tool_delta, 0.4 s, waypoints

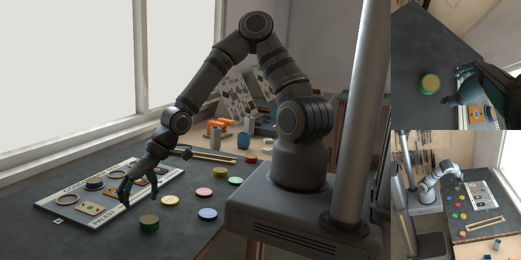R -129 391 708, 0 100 0, -85 0 -53, 58, tips 13 4 105, 18 75 105, 3 75 105. Base. Camera 453, 1 28 96, 100 -2 0

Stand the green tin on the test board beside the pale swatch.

R535492513500500494501t500500500i500500500m500500500 B500500500
